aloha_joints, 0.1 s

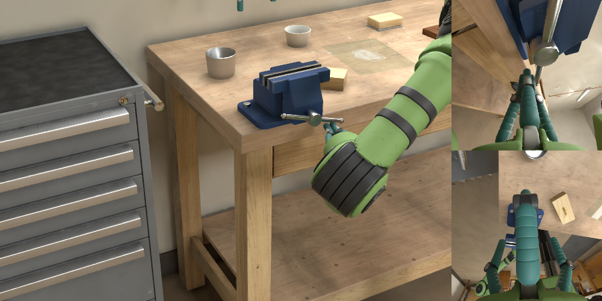R joints 118 24 -112 71 -63 90 -138, 554 -145 1108, 0 0 -100, 0 -100 0, 102. L joints 48 51 -116 120 -100 -40 -123, 324 -6 892, 46 -89 -1, 16 7 98, 2. Torso joints 742. Camera 112 1228 1555, 30 -81 -50, -94 -33 -2
[0.831, 0.886, -2.026, 2.092, -1.738, -0.699, -2.146, 0.02, 2.061, 0.417, -1.960, 1.232, -1.094, 1.565, -2.416, 1.00, 0.742]

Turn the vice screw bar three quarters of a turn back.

[0.821, 0.895, -2.006, 2.152, -1.686, -0.676, -2.220, 0.00, 2.062, 0.419, -1.960, 1.234, -1.094, 1.564, -2.416, 1.00, 0.742]
